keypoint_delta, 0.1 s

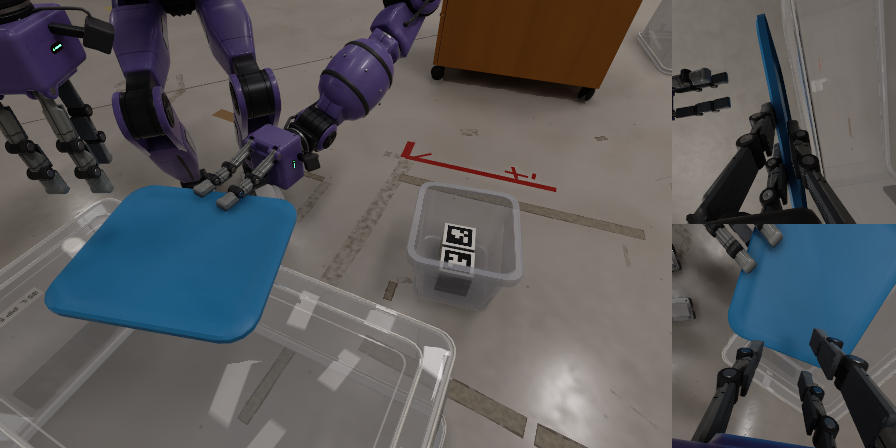R -314 266 377, 0 100 0, 1 0 -100, 49. L -194 389 446, -58 0 -81, 0 100 0, 9. Camera 782, -2 71 70, 100 2 0

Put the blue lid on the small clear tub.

R500500500500500500500500500 L516501510536488478536506479
